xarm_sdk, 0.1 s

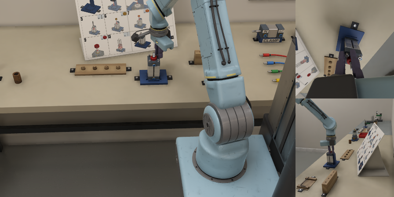R 219 -474 110, 0 0 -100, -45 89 0, 13. Camera 323 706 901, -4 -75 -66, -100 5 1
arm.set_servo_cartesian([218.7, -474.3, 109.6, -179.9, -0.4, -153.1])
arm.set_gripper_position(152)

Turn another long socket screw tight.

arm.set_servo_cartesian([222.8, -474.4, 109.6, -179.9, -0.4, -123.6])
arm.set_gripper_position(257)
